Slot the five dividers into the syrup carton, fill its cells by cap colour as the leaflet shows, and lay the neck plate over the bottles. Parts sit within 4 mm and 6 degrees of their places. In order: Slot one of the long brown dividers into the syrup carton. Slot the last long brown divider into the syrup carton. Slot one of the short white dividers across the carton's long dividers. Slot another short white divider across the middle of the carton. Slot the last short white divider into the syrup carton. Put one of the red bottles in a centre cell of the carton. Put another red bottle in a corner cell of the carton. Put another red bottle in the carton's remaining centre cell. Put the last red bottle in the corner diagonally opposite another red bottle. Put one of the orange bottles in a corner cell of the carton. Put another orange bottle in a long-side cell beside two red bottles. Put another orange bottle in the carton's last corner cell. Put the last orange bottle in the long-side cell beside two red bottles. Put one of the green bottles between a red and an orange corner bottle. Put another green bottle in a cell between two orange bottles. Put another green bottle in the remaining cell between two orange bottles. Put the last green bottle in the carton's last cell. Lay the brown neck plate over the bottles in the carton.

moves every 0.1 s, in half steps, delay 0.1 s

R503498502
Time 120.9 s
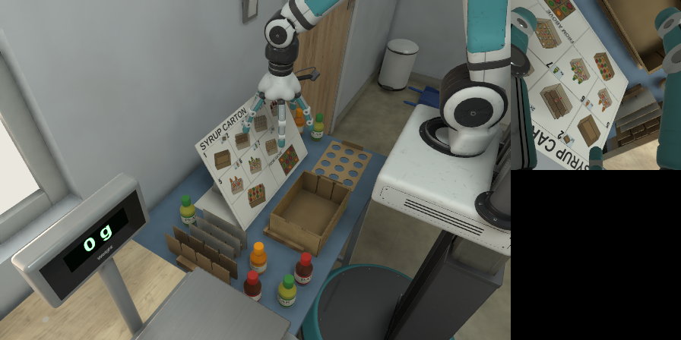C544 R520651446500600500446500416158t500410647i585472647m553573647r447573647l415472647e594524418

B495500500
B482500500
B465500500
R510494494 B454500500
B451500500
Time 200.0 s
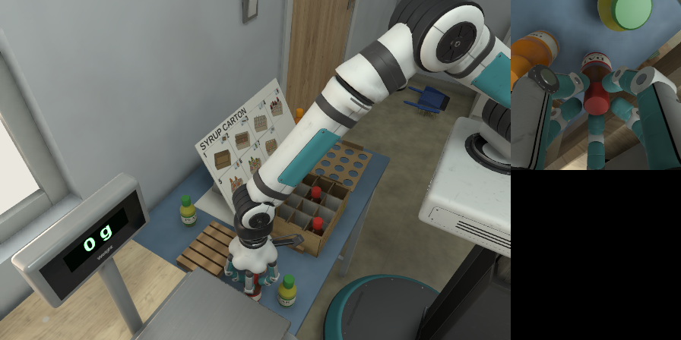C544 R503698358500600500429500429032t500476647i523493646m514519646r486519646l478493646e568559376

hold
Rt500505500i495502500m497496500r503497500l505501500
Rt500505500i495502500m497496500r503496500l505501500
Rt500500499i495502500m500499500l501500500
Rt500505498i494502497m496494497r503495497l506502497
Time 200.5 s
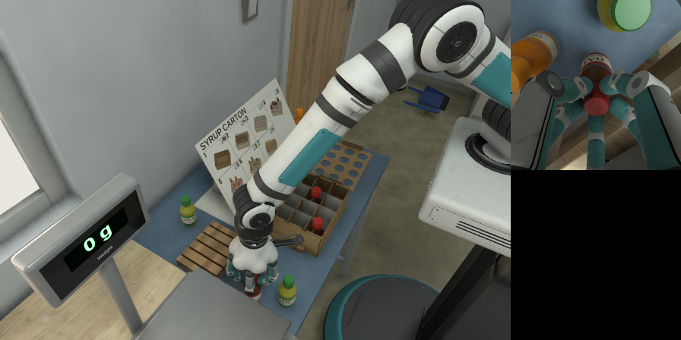C544 R503698358500600500429500429023t500481647i519494647m512516647r488517647l482494647e568559376

Rt500514492i482506488m489484488r511485489l518506488
Rt500522487i472509479m483476480r517477480l528509479
Rt500522485i470509477m482475478r518475478l530510477
Rt500522486i471509478l529509478
Rr517476479l529509479
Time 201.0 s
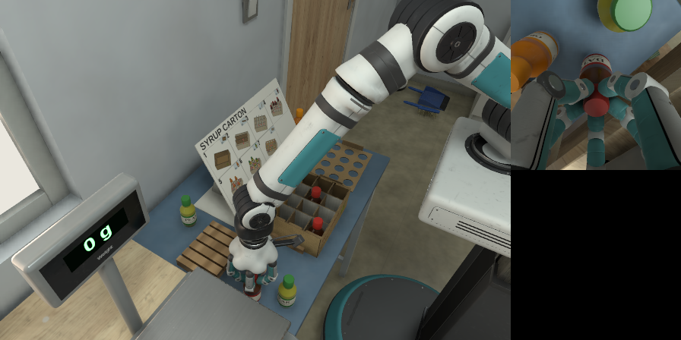C544 R503698358500600500429500429020t500483646i517495646m511515646r489515646l483495646e568559376

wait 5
R503494499
hold
hold
R503498502
R503494502
R510470503
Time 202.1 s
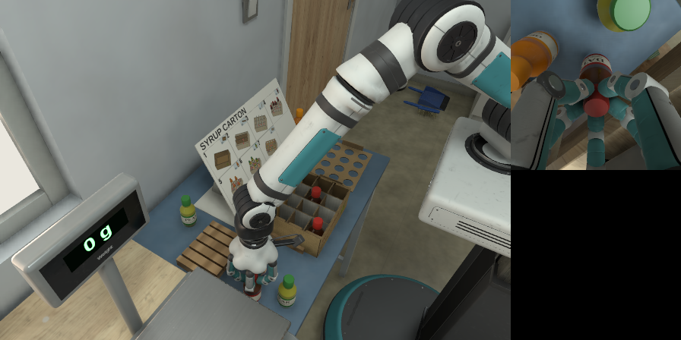C544 R503698358500600500429500429019t500483646i517495646m511515646r489515645l483495646e568558376

R518442508500502500500
R539424520500504500500
R559424537500504500500
R570434555500504500500
R569446568500504500500
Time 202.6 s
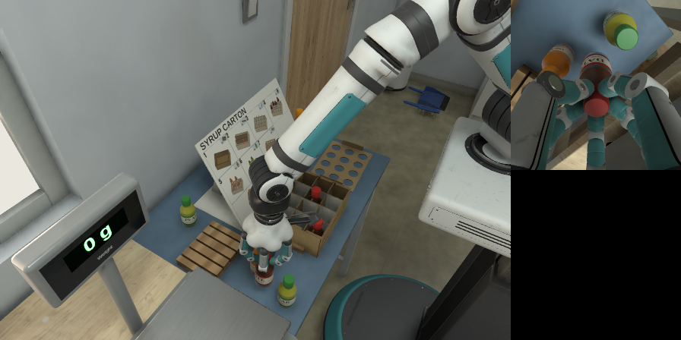C544 R512683364499600500428499431019t500483646i516495646m511515646r489515645l483495646e578546380

R564456581500504500500
R559466590501506498500
R556474595
R552478597501504498500
R551480599500504500500
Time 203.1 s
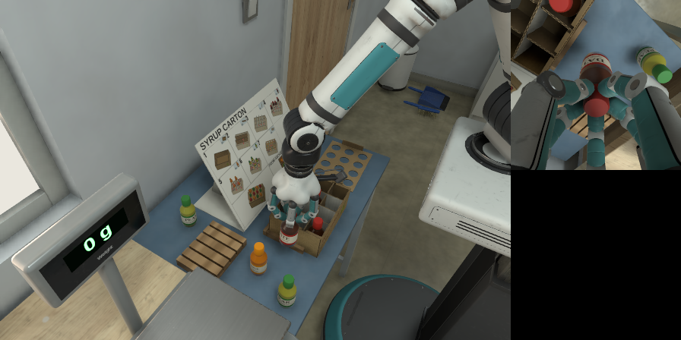C544 R528674387499600500425499434019t500483646i516495646m510515646r489515645l483495646e592533391

R554484598500504500500
R556490595501504498500
R553496588
R541508565503502499500
R528518539
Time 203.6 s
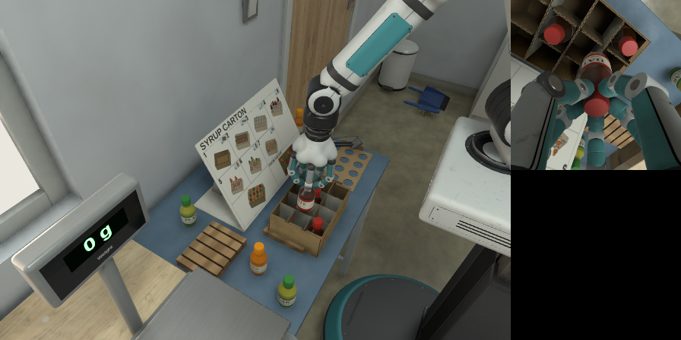C544 R541671411500600499423499436019t500483646i516495646m510515646r489515645l483495646e602528401

R513514517
hold
hold
hold
R502508501500502500500
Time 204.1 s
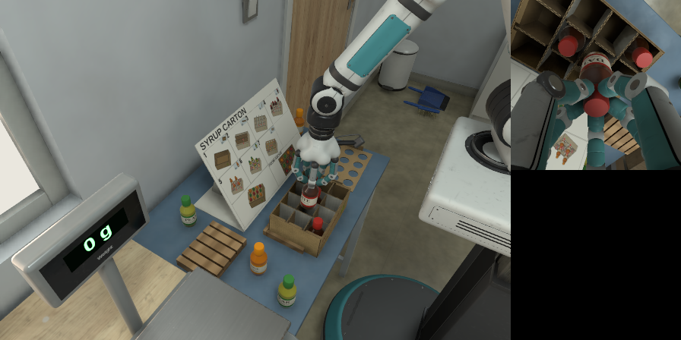C544 R543674415500600500423500437019t500483646i516495646m510515646r489515645l483495646e602529403

R502520501
R502526501
R504528500
R504542500
R504558500
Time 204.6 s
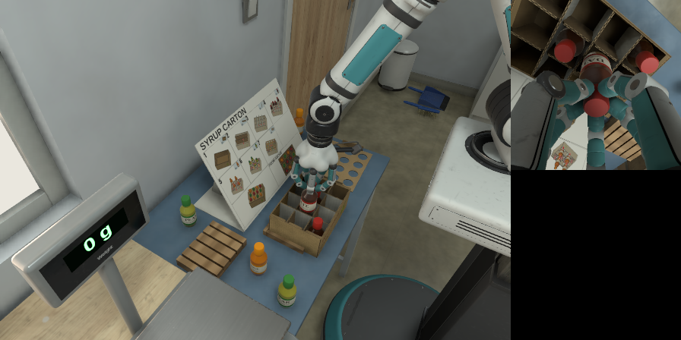C544 R543681415500600500422500437019t500483646i516495646m510515646r489515645l483495646e597531404

R502562501
R502558501
R502544501
R503530499t500516490i477507484m486481485r514481485l522507486
R504514500t500506497i492502496m495493496r505493496l508502496
